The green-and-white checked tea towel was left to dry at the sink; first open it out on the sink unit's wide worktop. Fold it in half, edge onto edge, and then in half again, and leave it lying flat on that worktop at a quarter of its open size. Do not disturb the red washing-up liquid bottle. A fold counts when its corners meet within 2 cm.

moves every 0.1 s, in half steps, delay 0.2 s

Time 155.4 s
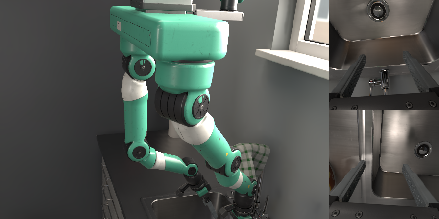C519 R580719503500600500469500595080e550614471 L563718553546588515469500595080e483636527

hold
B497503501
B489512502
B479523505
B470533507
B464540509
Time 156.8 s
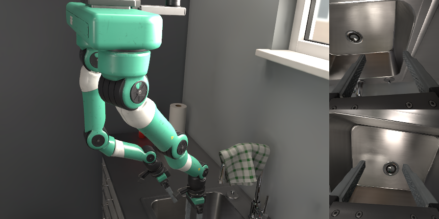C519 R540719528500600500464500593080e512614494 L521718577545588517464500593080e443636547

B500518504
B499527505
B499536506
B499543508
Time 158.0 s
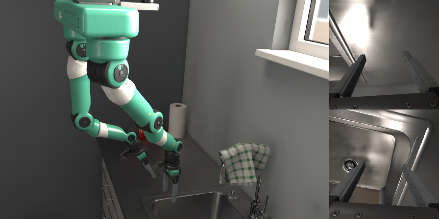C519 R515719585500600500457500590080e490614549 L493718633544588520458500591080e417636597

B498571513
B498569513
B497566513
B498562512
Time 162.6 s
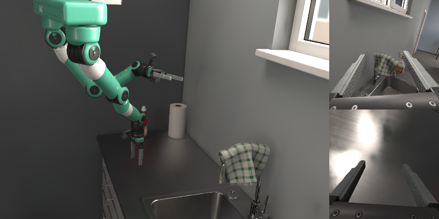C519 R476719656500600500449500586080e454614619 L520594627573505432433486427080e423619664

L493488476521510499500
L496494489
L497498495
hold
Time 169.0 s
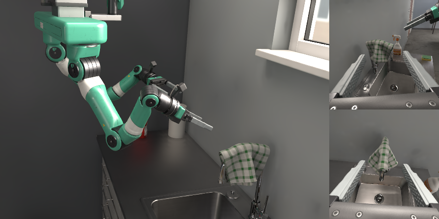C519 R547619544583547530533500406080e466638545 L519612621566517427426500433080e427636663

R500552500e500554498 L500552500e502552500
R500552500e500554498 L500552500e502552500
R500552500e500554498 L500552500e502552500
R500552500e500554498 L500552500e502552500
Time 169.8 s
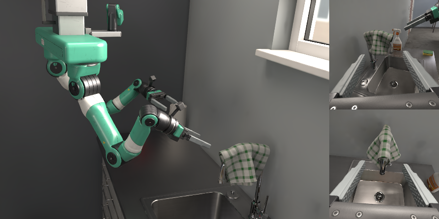C519 R547637544583547529533500406080e467656545 L519630621566517427426500433080e428654663

hold
hold
R500502500
hold
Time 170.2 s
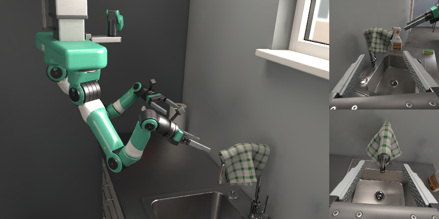C519 R547638544583547529533500406080e467658544 L519632621566517427426500433080e428656663

hold
R508506502
R517512506500500500489
R534522512
R547530517500502500475
R560540523
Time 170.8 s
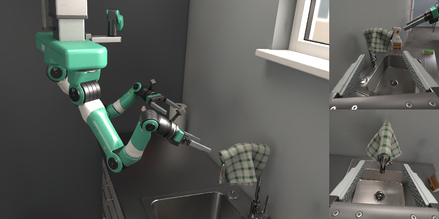C519 R548639544583547530534500406073e468658545 L519632621566517427426500433080e428656663

R570544525
R570544525500502500500
R566540524
R553532519
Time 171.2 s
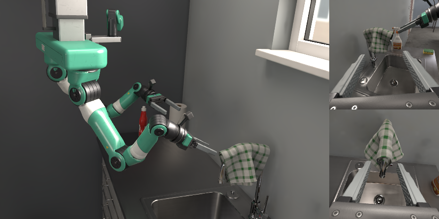C519 R558646548583547529533500406055e470659550 L519632621566517427426500433080e428656663

R542524514500502500478
R529516509
R519512507
hold
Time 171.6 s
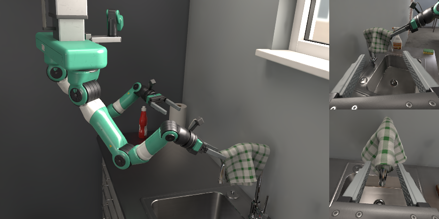C519 R568651551583547529532501405055e472658552 L519632621566517427426500433080e428656663

hold
hold
R502500500500500500478
hold
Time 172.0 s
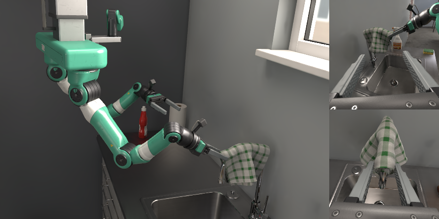C519 R569652552583547528532500405033e473658553 L519632621566517427426500433080e428656663

hold
hold
R500500500500500500493
hold
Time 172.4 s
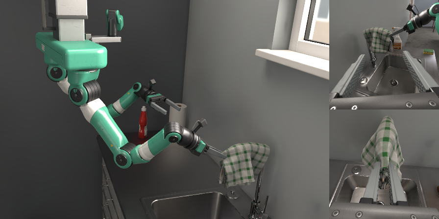C519 R569652552583547528532500405015e473658553 L519632621566517427426500433080e428656663

hold
R500502500
R500502500500500500494
hold
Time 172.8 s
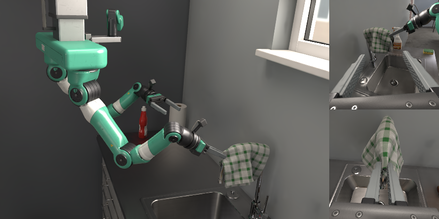C519 R569652552583547528532500405012e473658553 L519632621566517427426500433080e428656663

R502502500500500500495
R502500500500500500495
R502502500500500500495
hold
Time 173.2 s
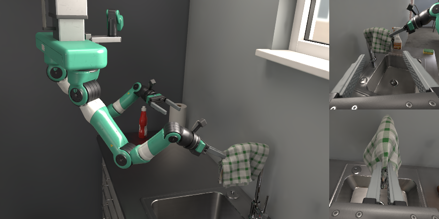C519 R569652552583547528532500405009e473658553 L519632621566517427426500433080e428656663

hold
hold
hold
hold
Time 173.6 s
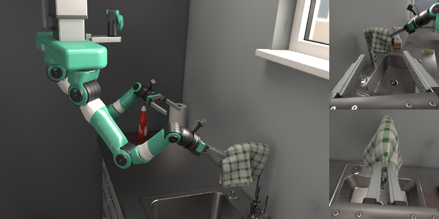C519 R569652552584547528532500405009e472658553 L519632621566517427426500433080e428656663

R500490500500500498500
R498478500501500496500 L500500500500500500476
R498456500502498492500
R497436497505496487500 L500500500500500500465
R491416496506496483500 L495500503
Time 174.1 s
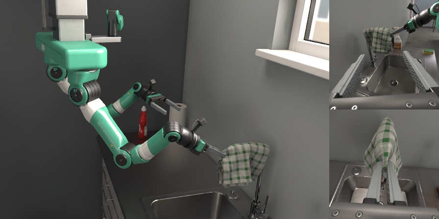C519 R568649552584546529532500405009e473658552 L519632621566517427426500433069e428656663

R483404494507496481500 L489502510
R473406492507496481500 L478506524501500502500
R463416489506496483500 L464510539501498502500
R454436487505496487500 L448516555503496503500
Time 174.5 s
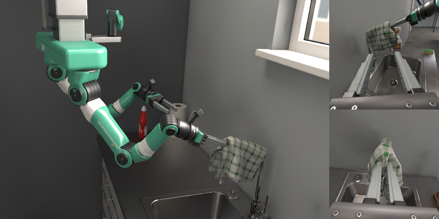C519 R566635551588536532534500406009e474655549 L517632622566517427426500433045e427657664

R444456483505498489500 L432520568503496503500
R439472479502498490500 L421522580503494503500
R435482478502498492500 L415524589503494505500
R433486478501498494500 L410526592503494505500
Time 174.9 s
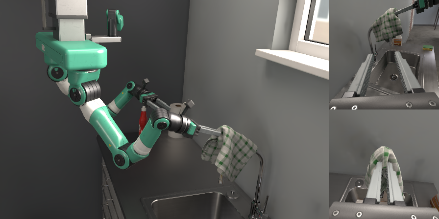C519 R558626548590529534535500406009e471656545 L507635632568520429428500431045e420662668

R431488478501498494500 L410526592503494505500
R431492480 L408526591503494505500
R432494484501498496500 L410526592503494503500
R433506496500496498500 L413526590505492503500
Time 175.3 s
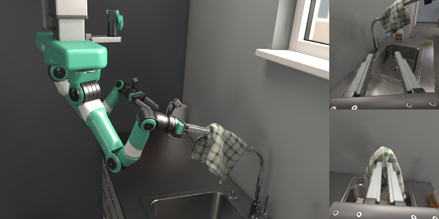C519 R546624544590526535536499407009e465658542 L492639648570522432431499428045e409667674

R434518509500492500500 L413524588503488503500
R435538530499486504500 L416524585503484503500
R437554549498482508500 L419524582503480503500
R439570568497478512500 L424522579504476501500
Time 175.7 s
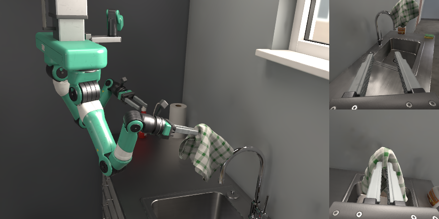C519 R535626545589526538539499408009e459662541 L478643663574525438436500423045e399671677

R440582580496474516500 L426522577502474500500
R440590589496472518500 L426522577502472499500
R439594592496472518500 L428522578502472499500
R439594594496472518500 L428522578502470499500
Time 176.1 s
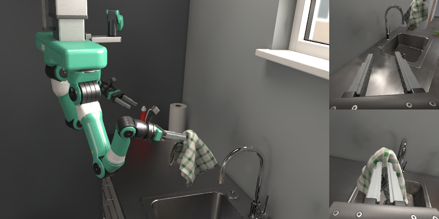C519 R524641559580534550552501415009e451668549 L464648677583526451449501414045e388674675

R439594594496472518500 L429520576502470500500
R439594594495472519500 L429520576502470500500
R439594592495474519500 L429520576504472501500
R439594594494474517500 L431520574502472500500
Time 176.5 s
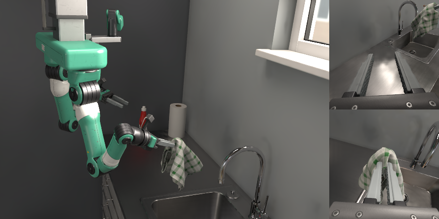C519 R515654572569542559563505422009e443674560 L454650688590526464462502407045e381675671

R441594595494474517500 L434520571502474500500
R444590598494474517500 L443518560502478500500
R448588599493476519500 L454514549502482500500
R451586602493478519500 L469510534502486500500
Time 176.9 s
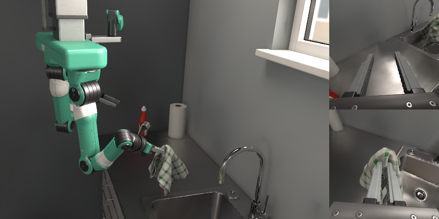C519 R506670588556550566573509432008e432676571 L442654699594526478477503403045e377676669

R455584602492480517500 L481506520
R457582605492480517500
R460580608492482517500 L495500505
R460582608492482517500
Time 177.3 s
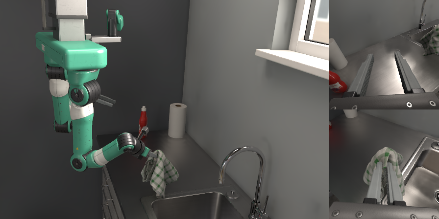C519 R498684605542558570579514441008e421676575 L438655704595527484483504402045e377676668

R462582608492482517500
R463584606492480517500
R465584605490480518500
R465588603490480518500
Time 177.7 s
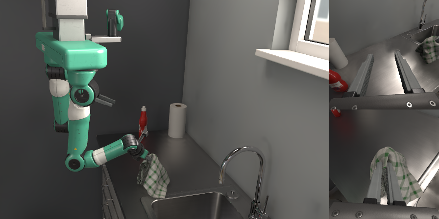C519 R491698623528565571584519449008e417676572 L438655704595527484483504402045e376676668

R466590601489480520500
R466590601489480520500
R468588601489480520500
R468578601492484519500
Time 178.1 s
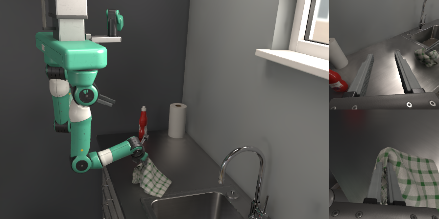C519 R485713640513572568587525457008e424676572 L438655704595527484483504402045e377676668

R468568601492486515500
R470552592495490511500
R474536582496494507500
R481522563
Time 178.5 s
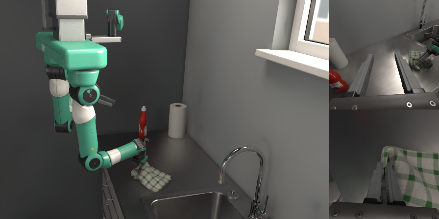C519 R480725656500576565588531464008e433676578 L438655704595527484483504402045e377676668

R487512546
R492506527
hold
hold
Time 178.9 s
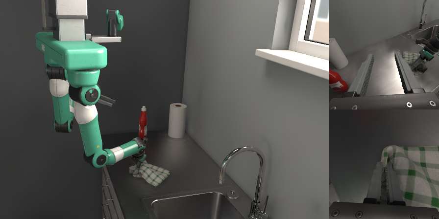C519 R477728665498577564588532464008e436675582 L438655704595527484483504402045e377676668

hold
hold
hold
R500502500
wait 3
R500502500500500500536
hold
hold
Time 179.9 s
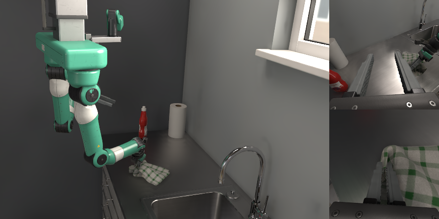C519 R477728665498576564588532464008e436675582 L438655704595527484483504402045e377676668

hold
hold
hold
hold
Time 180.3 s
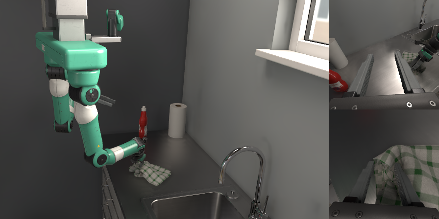C519 R477728665498576565588532465044e436675582 L438655704595527484483504402045e377676668

R500498498502500500500
R497484497504498499500
R489464495507496497500
R481438492512494495500 L500502498
R474414488516492493500 L503504497
R471402475517492490500 L508514485501502504500
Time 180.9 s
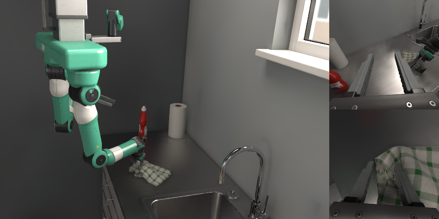C519 R475723665498574567589532467044e434676580 L438655704595527484483504402045e377676668

R473404459515492489500 L513526470502508509500
R480420438511494486500 L523544448505514515500
R488442419507496487500 L532562427505518522500
R494460402503500486500 L538576410508522527500
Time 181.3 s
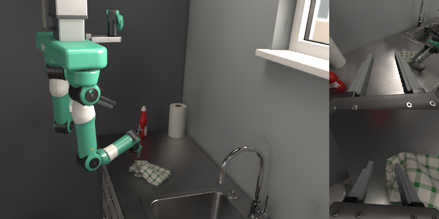C519 R471708659500568573592529474044e428676574 L440659700593531481479504402045e377676666

R499472391499502485500 L540586401507526530500
R502478387497504485500 L543590395509528531500
R504480386497504485500 L543592395509528533500
R504482386497504487500 L544592393511526533500
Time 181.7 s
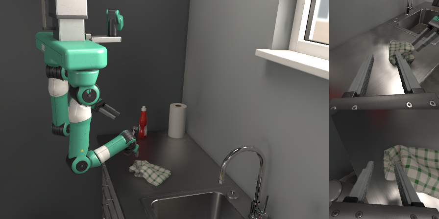C519 R471702642506567574594521473044e417675568 L447672685584546471465504406045e376676658

R504482386497504487500 L543592395511526533500
R503482392497504487500 L540586399509526531500
R503484402499504487500 L538578410508524527500
R503488418498504489500 L532564425507518522500
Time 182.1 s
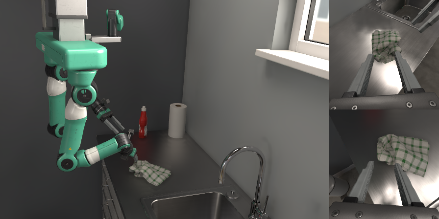C519 R471699623513568572595514471044e407674571 L454687667569562462451501413045e373676656

R502492439 L523546446507512516500
R501494461499502496500 L515530464504508511500
R501498480499500498500
R500498492
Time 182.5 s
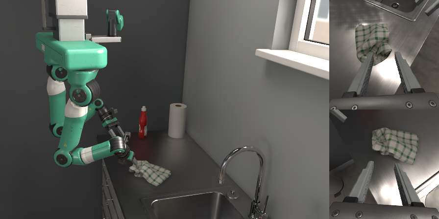C519 R472697612517567572595509469044e406673578 L459696657558570459443498418045e374676658

hold
hold
hold
hold
L511510498502498500497
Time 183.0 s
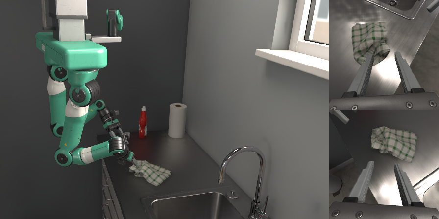C519 R472697611518568572595508469044e406673579 L459697656557571458443498418045e375676658

L522522495502496500485
L541542491503492503500
L557560487505488503484
L569574486507484506500
L572580484507484504495
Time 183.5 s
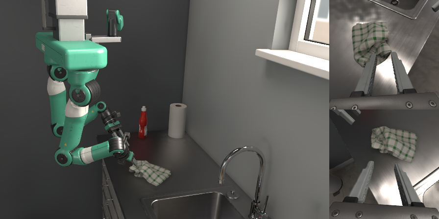C519 R472697611518568572595508469044e406673579 L463701655557572461445498417023e376676659

L570578484505486503500
L562572482505490503500
L552562481
L541552483502496500500
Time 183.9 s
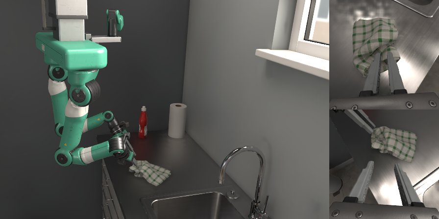C519 R472697611518568572595508469044e406673579 L475714652558575468452500412013e382676660

L532540485
L528532486
L521522491
L514514493
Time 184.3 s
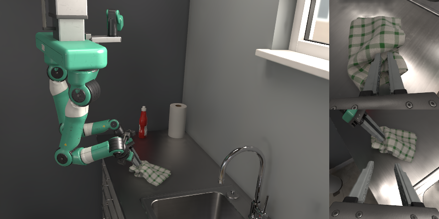C519 R472697611518568572595508469044e406673579 L482722650558576470454500411013e386676660

L507508496
hold
hold
hold
